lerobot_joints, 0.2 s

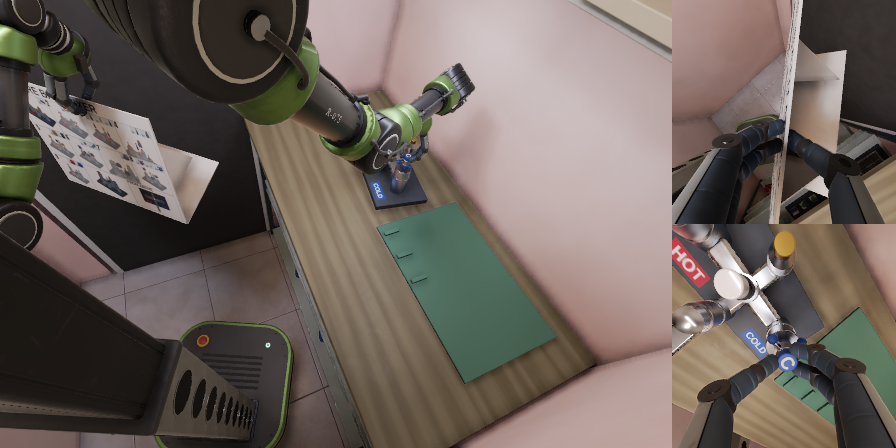R joints 40 36 53 31 -106 68, 537 -552 1020, -6 -8 -99, -22 -97 9, 11, tips 0 -13 144, 12 15 146, -12 15 146. L joints -8 -4 142 -5 -103 160, 405 225 1197, -4 28 -96, 94 -32 -13, 0, tips 0 7 144, 12 -6 146, -12 -7 146. Torso joints 827. Base. Camera -175 -321 1671, 56 -4 -82, 5 -100 8
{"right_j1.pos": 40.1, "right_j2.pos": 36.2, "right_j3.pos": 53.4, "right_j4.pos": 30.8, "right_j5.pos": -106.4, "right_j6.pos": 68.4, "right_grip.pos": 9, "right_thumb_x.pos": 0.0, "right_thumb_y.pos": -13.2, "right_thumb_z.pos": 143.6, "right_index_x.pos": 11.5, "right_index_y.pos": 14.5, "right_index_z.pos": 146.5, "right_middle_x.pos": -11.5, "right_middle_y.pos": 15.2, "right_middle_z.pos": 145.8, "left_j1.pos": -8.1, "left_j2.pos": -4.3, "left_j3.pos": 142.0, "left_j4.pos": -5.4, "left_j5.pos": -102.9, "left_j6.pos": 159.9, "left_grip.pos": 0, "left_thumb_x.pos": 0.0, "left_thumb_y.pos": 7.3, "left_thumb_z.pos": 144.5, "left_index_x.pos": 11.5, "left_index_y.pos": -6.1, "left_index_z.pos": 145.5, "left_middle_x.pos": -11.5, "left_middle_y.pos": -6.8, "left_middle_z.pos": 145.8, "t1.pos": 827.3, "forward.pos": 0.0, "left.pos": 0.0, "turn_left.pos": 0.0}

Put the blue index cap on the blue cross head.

{"right_j1.pos": 40.0, "right_j2.pos": 35.9, "right_j3.pos": 53.6, "right_j4.pos": 30.8, "right_j5.pos": -106.3, "right_j6.pos": 68.5, "right_grip.pos": 0, "right_thumb_x.pos": 0.0, "right_thumb_y.pos": -10.3, "right_thumb_z.pos": 142.6, "right_index_x.pos": 11.5, "right_index_y.pos": 12.1, "right_index_z.pos": 145.5, "right_middle_x.pos": -11.5, "right_middle_y.pos": 12.8, "right_middle_z.pos": 144.8, "left_j1.pos": -8.3, "left_j2.pos": -4.0, "left_j3.pos": 142.1, "left_j4.pos": -5.5, "left_j5.pos": -103.2, "left_j6.pos": 160.0, "left_grip.pos": 0, "left_thumb_x.pos": 0.0, "left_thumb_y.pos": -17.3, "left_thumb_z.pos": 129.9, "left_index_x.pos": 11.5, "left_index_y.pos": 17.0, "left_index_z.pos": 131.5, "left_middle_x.pos": -11.5, "left_middle_y.pos": 16.6, "left_middle_z.pos": 132.4, "t1.pos": 826.8, "forward.pos": 0.0, "left.pos": -0.1, "turn_left.pos": 0.0}
